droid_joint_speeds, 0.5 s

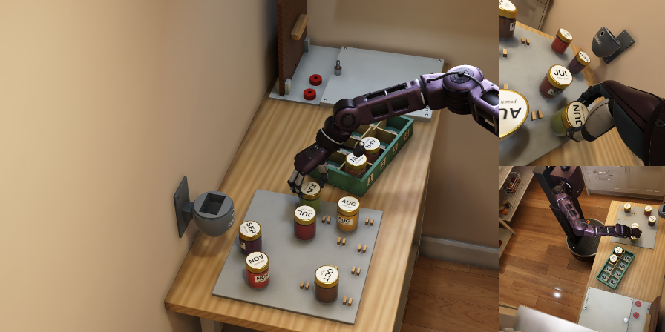R joints 87 41 -103 71 110 -40 -30, 606 -160 83, 0 0 -100, 64 76 0, 46, tips 13 10 105, 20 69 105, 5 69 105, -9 34 54, -18 33 48. Torso joints 691. Base. Camera 37 1151 1417, 37 -66 -66, -89 -45 -4

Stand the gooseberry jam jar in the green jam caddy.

[0.08, 0.03, 0.01, 0.06, -0.02, -0.06, 0.06, 0.61, 0.000, 0.004, -0.001, -0.001, -0.005, -0.001, 0.000, -0.006, -0.002, 0.000, 0.000, -0.005, 0.000, 0.000, -0.007, 0.000, 0.000, 0.000, 0.000]
